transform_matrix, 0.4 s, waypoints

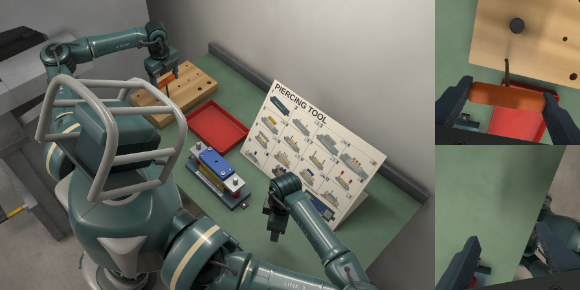R 302 -250 152, 1 0 -100, -92 -40 0, 66. L 476 367 191, 1 -1 -100, 100 -8 1, 79. Base. Camera -148 -455 1160, 44 41 -80, 66 -75 -2
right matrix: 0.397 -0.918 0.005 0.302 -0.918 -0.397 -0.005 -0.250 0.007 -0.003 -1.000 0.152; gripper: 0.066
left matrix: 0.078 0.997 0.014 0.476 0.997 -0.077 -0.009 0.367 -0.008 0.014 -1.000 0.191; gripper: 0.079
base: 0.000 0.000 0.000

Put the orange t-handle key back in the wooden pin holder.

right matrix: 0.397 -0.918 0.005 0.302 -0.918 -0.397 -0.005 -0.250 0.006 -0.003 -1.000 0.152
left matrix: 0.077 0.997 0.014 0.476 0.997 -0.077 -0.009 0.367 -0.008 0.014 -1.000 0.168; gripper: 0.070
